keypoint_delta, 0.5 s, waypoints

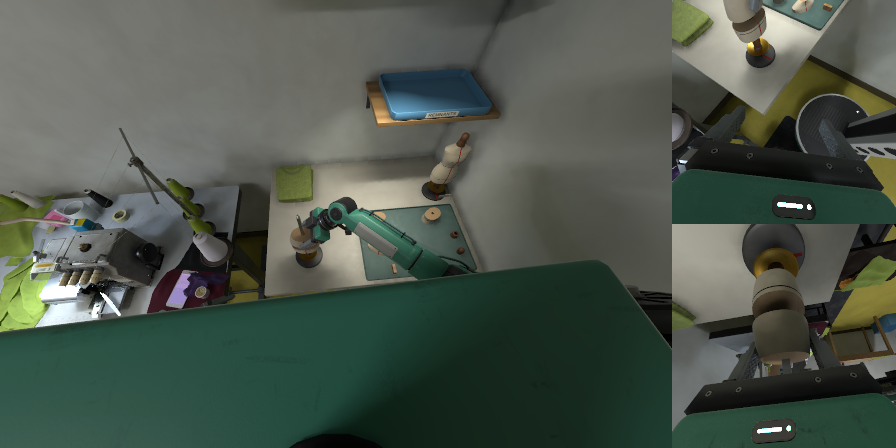R -126 733 368, -68 73 -5, 9 1 -100, 71. L -291 709 95, 49 74 46, 53 16 -83, 110. Base. Camera 915, -1 87 50, 100 1 0

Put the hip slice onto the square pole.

R500524500501501489498499508 L500500500501500500500501500 B500499500
